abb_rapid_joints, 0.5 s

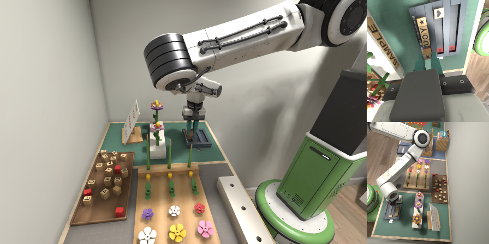R joints 4 76 131 130 129 71 136, 484 -296 78, 0 0 -100, -98 20 0, 19. Torso joints 569. Base. Camera 798 305 508, -35 -79 -49, -93 36 8
MoveAbsJ [3.7,75.7,131.5,129.8,129.5,70.6,135.9], vmax, fine, tool0;
g_MoveTo 19.0;
Set_torso [569.4];
Set_base [0.0,0.0,0.0];

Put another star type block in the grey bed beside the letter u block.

MoveAbsJ [4.0,74.0,133.2,127.1,131.4,69.2,136.1], vmax, fine, tool0;
g_MoveTo 13.1;
